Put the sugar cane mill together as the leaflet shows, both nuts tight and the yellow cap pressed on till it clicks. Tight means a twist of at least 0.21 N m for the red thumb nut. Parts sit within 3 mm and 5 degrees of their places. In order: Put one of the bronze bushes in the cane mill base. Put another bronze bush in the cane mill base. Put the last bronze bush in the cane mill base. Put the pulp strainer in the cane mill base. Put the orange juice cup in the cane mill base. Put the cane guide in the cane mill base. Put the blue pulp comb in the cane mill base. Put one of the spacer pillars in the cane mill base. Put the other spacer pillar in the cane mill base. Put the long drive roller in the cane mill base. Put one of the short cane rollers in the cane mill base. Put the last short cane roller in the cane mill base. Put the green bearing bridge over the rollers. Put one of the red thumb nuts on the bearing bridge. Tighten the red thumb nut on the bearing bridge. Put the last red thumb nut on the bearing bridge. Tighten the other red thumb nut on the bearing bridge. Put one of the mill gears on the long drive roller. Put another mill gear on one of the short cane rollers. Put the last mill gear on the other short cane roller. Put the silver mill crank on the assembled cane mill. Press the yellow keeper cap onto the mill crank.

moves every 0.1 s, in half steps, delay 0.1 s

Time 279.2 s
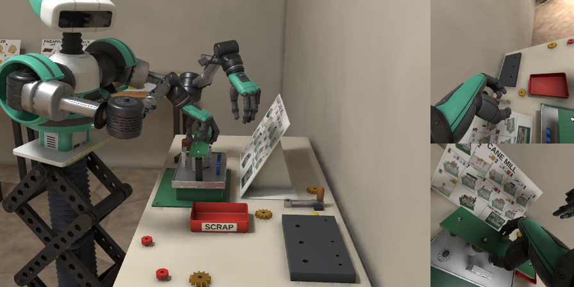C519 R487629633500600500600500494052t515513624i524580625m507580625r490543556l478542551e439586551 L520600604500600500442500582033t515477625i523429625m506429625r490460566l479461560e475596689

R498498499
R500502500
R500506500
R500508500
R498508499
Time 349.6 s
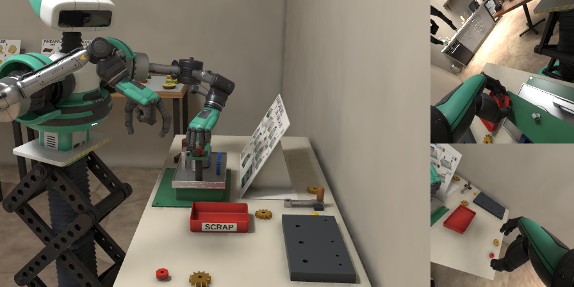C519 R456589532500600500599500485067t515506624i524588625m506587625r490540566l478539559e362572497 L486628605500600501561500579022t519475624i524438625m505438625r490457556l478458551e475583700

L499500502500548500500t494473491
L499498502500548500500
L499498502500548500500t491474491e512496460
L499498502500548500500
L499500502500548500500
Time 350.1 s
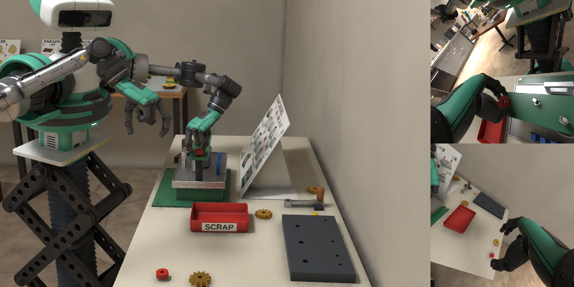C519 R456589532500600500599500485067t515506624i524588625m506587625r490540566l478539559e362572497 L486628605500600501587500550021t521474624i524439625m506439625r490457556l478458551e478584691

L499500502500538500500t489474490i498514495
hold
Lt487474490
hold
L500498500t486474490
hold
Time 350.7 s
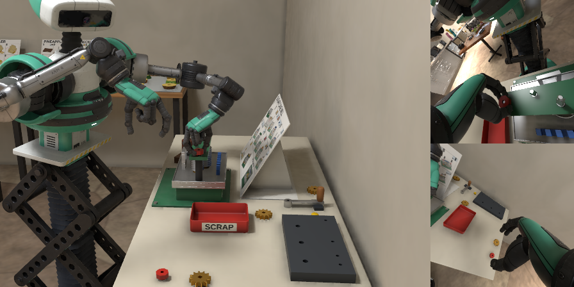C519 R456589532500600500599500485067t515506624i524588625m506587625r490540566l478539559e362572497 L486628605500600501595500532020t521474624i524439625m505439624r490457556l478458551e479584685

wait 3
Lt490481494i498510497m500508497
Lt496495499i500503499m500502499
Lt500501500i500499500m500499500
Lt500501500i500499500m500499500
Lt499502500i500498500m500498500
Lt498502500i500498500m500498500
L500498500500502500500t497506500i500491500m500492500r500501502l500501501
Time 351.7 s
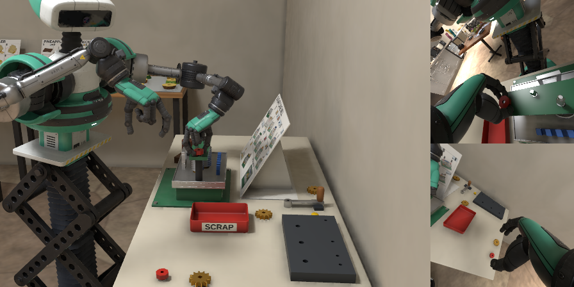C519 R456589532500600500599500485067t515506624i524588625m506587625r490540566l478539559e362572497 L486628605500600501595500531026t522477624i525436626m505437625r490457556l478458551e479584685

Lt495507500i499491500m501491500r500501504l500502504
Lt495504500l501503504
Lt496499500r500501506l501501505
L500500500
Lr499500504l500500503
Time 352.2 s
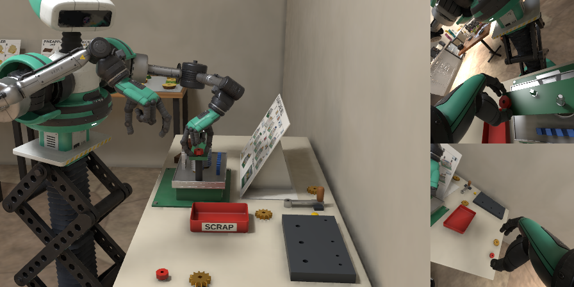C519 R456589532500600500599500485067t515506624i524588625m506587625r490540566l478539559e362572497 L486628605500600501595500531039t516481624i524427626m506427625r490459562l479461556e479583684

Lr500500502
Lr500500502l500500502
L500498500
L500488500
L500474500r500501501
L498458499
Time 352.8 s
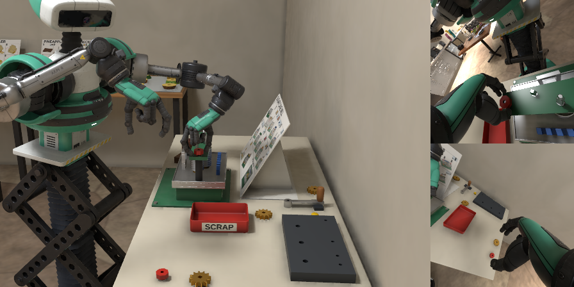C519 R456589532500600500599500485067t515506624i524588625m506587625r490540566l478539559e362572497 L486626605500600500595500531038t516480624i524427626m506427625r490459565l478461559e479583684

L497454500
L499468502
Le502488501
R500500500
hold
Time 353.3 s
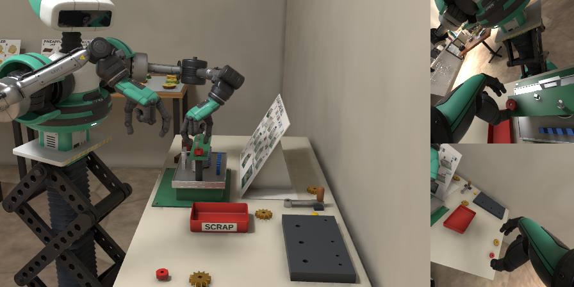C519 R456589532500600500599500485067t515506624i524588625m506587625r490540566l478539559e362572497 L486619605500600500595500531038t516480624i524427626m506427625r490460566l478460559e480580684

hold
R499506502t500501500i500498500m500499500 L500498500500498500500
R502538510498498499500t500505500i500494500m500495500 L500496503500484500500
R506574518498496499500 L501494506500468500500
R509596523500494500500t500505500i500494500m500495500 L501494508500460500500
R509600523500492500500t500504500m500496500 L500494510500458500500
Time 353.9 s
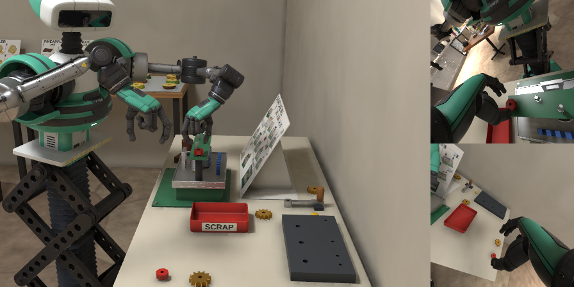C519 R457596533500600500599500486059t515509624i523583625m506584625r490540566l478539559e361573497 L486619605500600501592500540038t516480624i524427626m506427625r490460566l478460559e479580687

R509600523500492500500t500502500i500499500m500499500 L500494510500458500500
R508600522500492500500t501510499i500495500m500495499r500500499l501500499 L501492508500458500500
R508598522500494500500t501500500i500500501m500499500r500500501l501500500 L501492508500458500500e486490543
R508592522498494499500t500507500i500496500m500496500r500500499 L501492508500458500500
R504560517t500497500i500502500m500501500r500500501l500500501 L500492510500460500500
